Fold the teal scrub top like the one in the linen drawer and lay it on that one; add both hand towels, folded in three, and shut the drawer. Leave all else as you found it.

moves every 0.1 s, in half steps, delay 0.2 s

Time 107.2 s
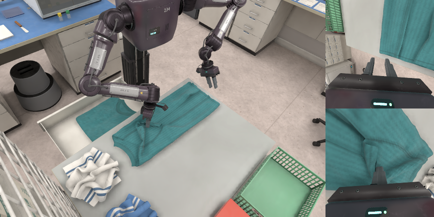C552 R499755415494594466480466408000e437672412 L598728472539582459443557559030e617634556

R507494530e561464467
R509492531e565464472
R509490531501500503500e569468478
R511490532e571470483
R515488529e570466485
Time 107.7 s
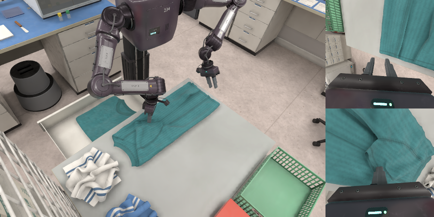C552 R502754423494594466480466408000e453662404 L598728473539582459443557559030e617634556

R516480526e571458488
R521458517e573438487
R524440510e571420488
R521442503e554422491
R513454500e532446498
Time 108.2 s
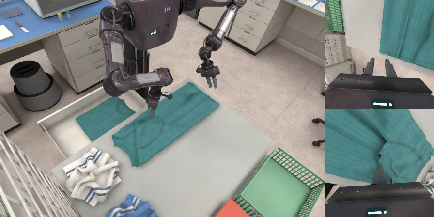C552 R507746429493594466481466408000e473647400 L598728473539582459443557559030e617634556

R504474500e515472501
hold
hold
hold
B499501499
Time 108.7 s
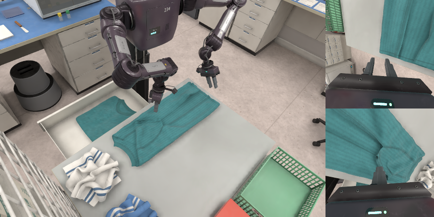C552 R510738429493594467481466408000e478640400 L598728473539582458443557559030e617634556

B493506492
B482515478
B471525464
B463532455
B460535451
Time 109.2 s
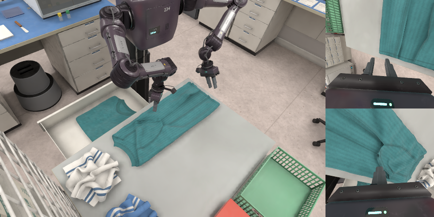C552 R506739434491594467476466409000e471640410 L596728473537582457446557562030e620634558

B462534453
L502502496 B469528461
B480518474
B492508488
B497506494
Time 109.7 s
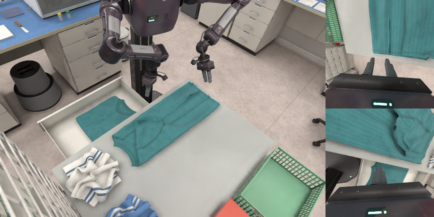C552 R495738461486594468462465414000e457640439 L591728484530582451457557570030e628634560

B495514491
B489526482
B484538475
B480547469
B479552465
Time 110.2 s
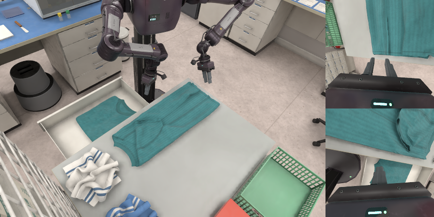C552 R496739466485594470457467416000e459640449 L592728484527582450461557573030e636634562

B478554463
B479553464
B480550466
B482544469
B485536475
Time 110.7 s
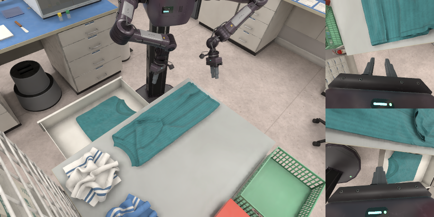C552 R508738489481594472446466423000e468640477 L606728495520582446471557577030e658634564

B489527482
B494515490
hold
hold
R496500500
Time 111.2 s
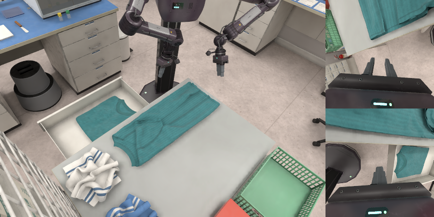C552 R515738501478594473441466427000e472640489 L614728499516582445476557579030e668634563

hold
hold
hold
hold
hold
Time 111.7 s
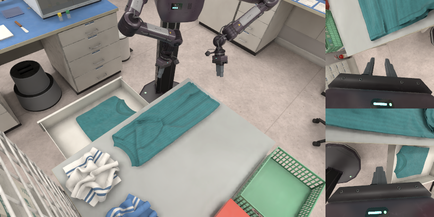C552 R515738500479594473441466427000e473640488 L613728499516582445476557579030e668634564

hold
R511500501501500498510e515490496 L496502494503506499500
R526502502502502496509e532480493 L494506486505514498503
R539504501504504497500e546480493 L493510479511522496500
R547506499504504495512e547478494 L490514471512526497504
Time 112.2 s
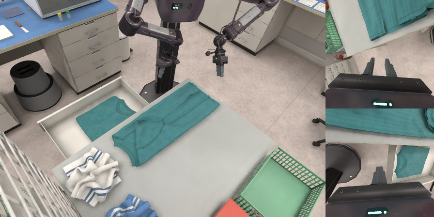C552 R517738500479594474441467427000e476638487 L613729497515583446479556580030e668634563

R550506498504502495500e549476495 L489516468512528497500
R552506499504502495507e550482498 L486514469513528495500
R551506500504504495500e542494501 L486514469513528495500
R549506500504504495514 L487514471513528495504
R549506500504504495500 L488514470512528497500
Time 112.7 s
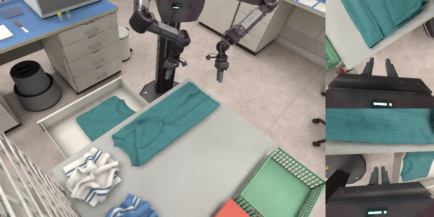C552 R531741499482596478437472427012e490633487 L610733489505589454503546589034e665633553

R551506500504504495505 L490514471512528497500
R552506499505504494500 L490512471513528495500
R552506499505504494504 L490514471513528495504
R550506498504502495500 L490514471512528497500
R549506500504502495505 L490514471512526497500
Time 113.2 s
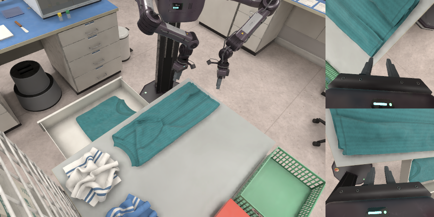C552 R545742499485598484433478429031e498637488 L608738480497594466529534590042e659632542

R551504500503504495500e536504509 L490514471512526495500
R551504500503504495505 L490514471512528495503
R550506498504504495500 L490514471513528495500e458496450
R550506498504504495505 L490512471512528497500
R551506500505504494500 L491512469512528497500
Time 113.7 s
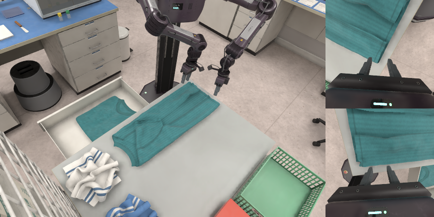C552 R560744498489599488430484430041e507639491 L606742471493598479553522582045e651632531

R548504501 L494514472513526495503
R538504499502502496500 L494510479511522496500
R524502501502502496500 L493506488505514498500
R511500501 L495502496503506499500
R502498501501500498503
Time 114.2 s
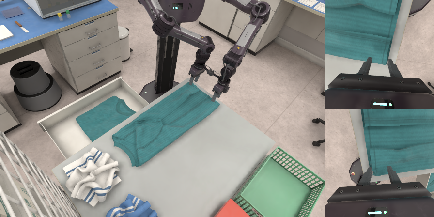C552 R573746498492599492428489432046e514642494 L604746463492599492571511569048e640633521

hold
hold
hold
R499498502500500500503
hold
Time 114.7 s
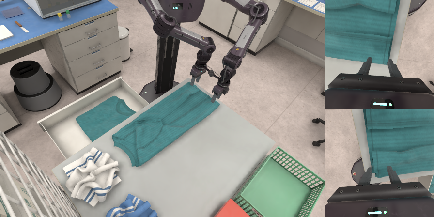C552 R574746497493599493427490432047e514642494 L604746463492599493572510568048e640633521

hold
R496500503
hold
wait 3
R501508503 L504506506500500500503
R502518505500500500506 L508518511500500500507
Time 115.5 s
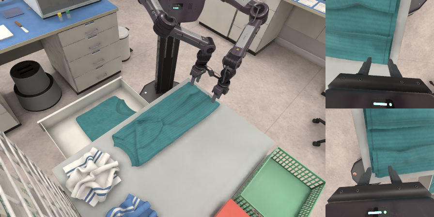C552 R574746498493599493427490432049e514642494 L604746463492599493572511568048e640633521

R504526506 L512526512
R504530506498500499507 L512530512498500499508
R500530504 L505530509
R498526504500500500500 L500526504
R497522501e502526510 L496522503
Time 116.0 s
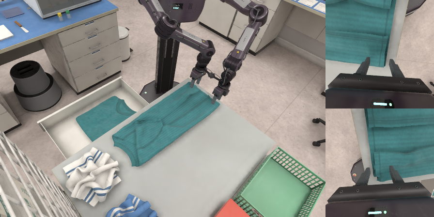C552 R575754499493599493427490432056e517647496 L607754465492599492572511568056e641637522

R499520502 L499520502
R497514501 L499514502
R498508504 L498506504
L497504501
R497502501
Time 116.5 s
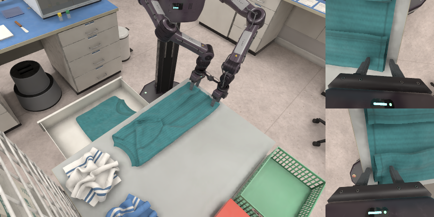C552 R575758499492599493427489432056e517651498 L607758465493599492572511568056e639640521

hold
hold
R496502500500500500494 L496504500499500502494
R493502496499500502488 L492504498499500502488
R491502496 L491504496
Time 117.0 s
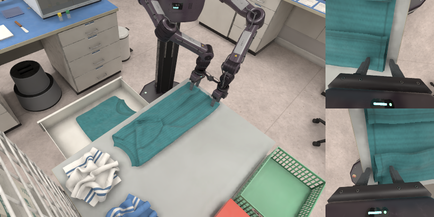C552 R575758499493600493427490432056e517651498 L607758465493599493572510568057e638640521

R489502495496500503482 L489502495496502503481
R488500492 L487502494496502505500
R490500493496500503490 L489502495496500503484
R490500493496500503490 L492502494496500503500
R491498496499500502495 L491502496496500503490
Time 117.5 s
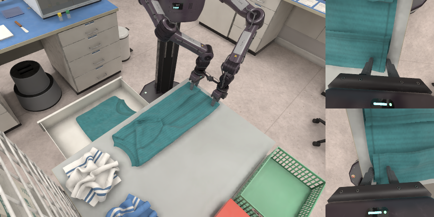C552 R574759497491599491428488432029e517651498 L605758464492599492573512568032e638641520

R493498496499500502500 L492500494496500503490
R493500496499500502493 L495500497499500502496
R493500496497500501500 L493500496499500502500
R493498496497500501495 L491500496497500501490
R492498494 L491500496496500503490
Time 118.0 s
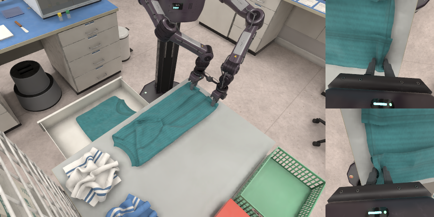C552 R572758496490599490428486432018e517651498 L604758463490599491572514568023e638641520

R493500496499500502494 L491498496496500503490
R493498496499500502494 L495498497500500500493
R495498497500500500500 L493498496500500500494
L495498497500500500494
hold
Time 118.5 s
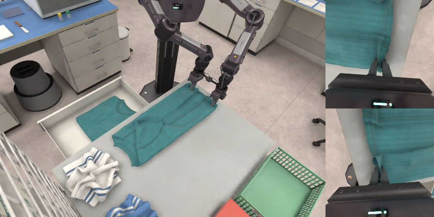C552 R571758495488599489428484433006e516651497 L602758462489599489572515567013e637641520

hold
hold
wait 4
R495500502
hold
hold
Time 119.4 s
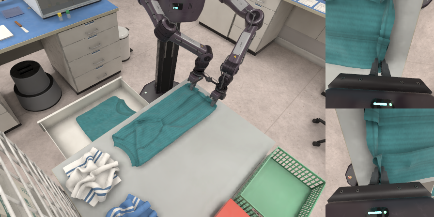C552 R571758495489599489428484432006e516651497 L602758461489599490572515567008e637641520

hold
R496490500 L497490501
R494480499499500502500 L496480498497500501500
R494470499 L495470497
R494462499496500503500 L494462499497500501500
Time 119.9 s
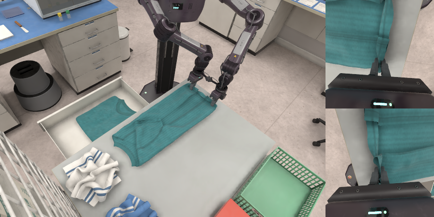C552 R570756494488599489428484432006e515650497 L602756461488599489572516567008e638640521

R493458496 L492458498496500503500
R492460498498500504500 L492458498
R492460498498500504500 L493458496499500502500e503476499
R494462499 L493460496498500504500e505476503
R493468496497500501500 L495468497
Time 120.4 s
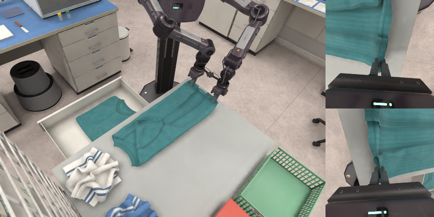C552 R569746493486598487429481433006e514644494 L600746460486598487572519567008e642634522

R494478499 L496478500
R497490501499500502500 L496490503
hold
hold
hold
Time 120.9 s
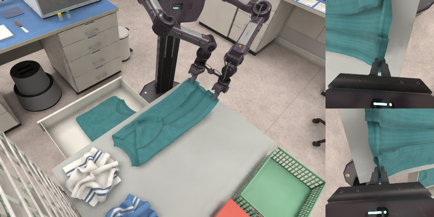C552 R568741493485598486429479433006e514641494 L600741460485598486571521567008e643631523

R496498503
hold
R496492500e503488499 L496492500
R493480496501500498500e496468494 L491478496
R487464491e487458489 L487462489501500498500
R478450485501500498500e478446487 L480450486
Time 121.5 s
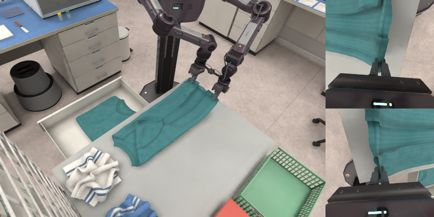C552 R568740492485598486429479433006e513638493 L600740459485598486571521567008e643630523

R472444480503500499500 L474444481502500496500
R469446476504500497500 L471444477
R469450476e466432492 L468448475504500497500
R468454475504500495500e467434495 L468454475505500494500
R466454474508500493500 L468454475506500492500
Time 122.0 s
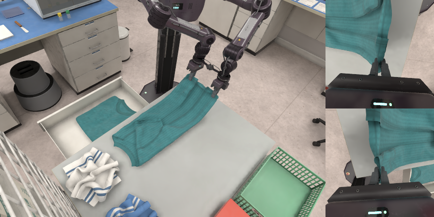C552 R562727487487598488428483433006e505623489 L594726454487598487572518567008e637624519

R462458473510500489500 L462458473509500491500
R459464469510500489500 L459464469510500489500
R456466467510502489500 L458466468511500487500
R459470471509502491500 L461470470510500489500
R469478478508500493500 L469476478506500492500
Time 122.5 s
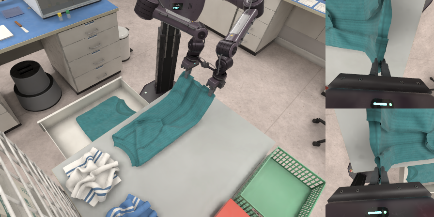C552 R552715478495600495427493432006e486615487 L584715445495600495573507568008e617620510

R480486486 L481484489503500495500
R494492495501500498500 L493492496
hold
R503500504
hold
